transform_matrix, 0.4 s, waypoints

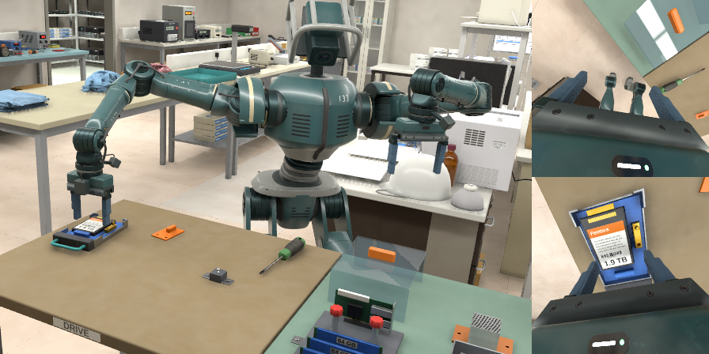R 253 -649 51, 1 1 -100, 52 85 1, 78. L 486 126 259, 0 0 -100, 0 -100 0, 110. Base. Camera 1694 -521 640, -93 21 -31, 20 98 6
right matrix: -0.851 0.525 0.005 0.253 0.525 0.851 0.006 -0.649 -0.001 0.007 -1.000 0.051; gripper: 0.078
left matrix: 1.000 0.001 0.000 0.486 0.001 -1.000 0.000 0.126 0.000 0.000 -1.000 0.259; gripper: 0.110
base: 0.000 0.000 0.000

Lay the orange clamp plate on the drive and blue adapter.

right matrix: -0.799 0.602 0.006 0.251 0.602 0.799 0.002 -0.556 -0.003 0.005 -1.000 0.064; gripper: 0.033
